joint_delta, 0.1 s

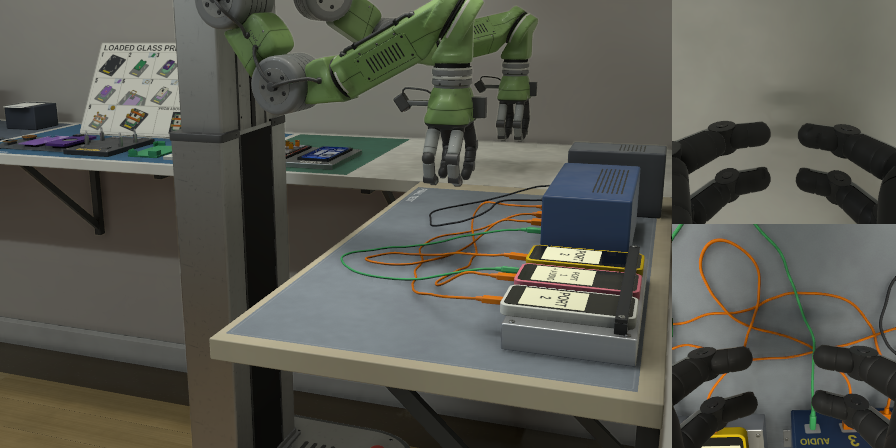R joints 7 -26 50 93 108 162 11, 392 -232 965, 0 0 -100, -1 100 0, 40, tips 19 -28 131, 18 28 131, -18 28 131, -18 -28 131. L joints 41 -27 71 56 136 125 6, 365 441 920, 0 0 -100, -1 100 0, 18, tips 18 16 130, 18 -17 130, -18 -17 130, -18 17 130. Torso joints 813. Base. Camera 714 -1482 1251, -37 89 -26, 93 38 -2

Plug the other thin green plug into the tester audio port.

done
